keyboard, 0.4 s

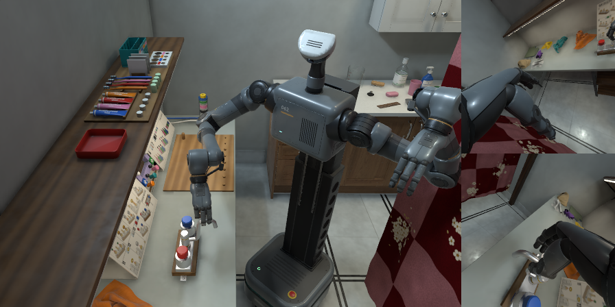R -92 955 889, 0 100 0, 13 0 -99, 32, tips 17 22 123, 26 71 124, 6 71 125, -13 40 67. L 486 613 724, 0 100 0, 69 0 72, 96, tips 17 13 122, 29 -106 123, 6 -107 125, -18 -107 121. Base. Camera 1158, 0 60 80, 100 0 0

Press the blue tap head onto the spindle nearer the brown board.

R> f16
